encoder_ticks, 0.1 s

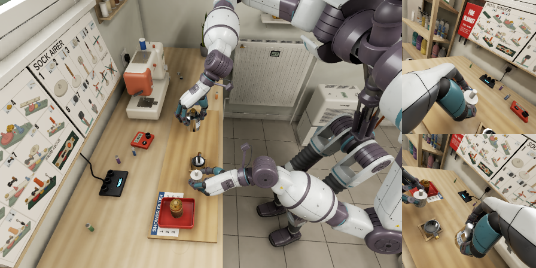R joints 120 64 -121 134 -141 58 -102, 568 -210 194, 0 0 -100, 99 16 0, 49, tips 21 18 153, 30 86 155, 6 89 155. L joints 15 18 -26 127 -8 -54 91, 600 22 115, 46 -68 -57, -83 -56 0, 24, tips 21 -27 153, 22 -87 154, 9 -55 80. Torso joints 498. Camera 701 465 850, -17 -66 -74, -97 23 1
3419,2782,668,3573,441,2705,893,49,21,18,153,30,86,155,6,89,155,2220,2253,1757,3488,1961,1438,3080,24,21,-27,153,22,-87,154,9,-55,80,498

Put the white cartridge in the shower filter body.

3419,2782,667,3573,441,2705,893,34,23,52,145,29,66,149,7,74,150,2232,2224,1720,3496,1951,1417,3057,8,23,-44,149,25,-70,150,9,-56,78,498
